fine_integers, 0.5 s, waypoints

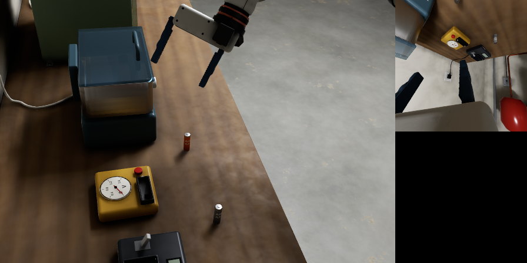R 483 -339 221, 50 37 -78, -83 47 -30, 96. Camera 667 369 718, -19 -73 -66, -98 21 5
48329,-33886,22109,-13394,20742,587,9600

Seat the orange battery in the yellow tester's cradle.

51264,-33971,19665,-15869,14186,-4759,9600
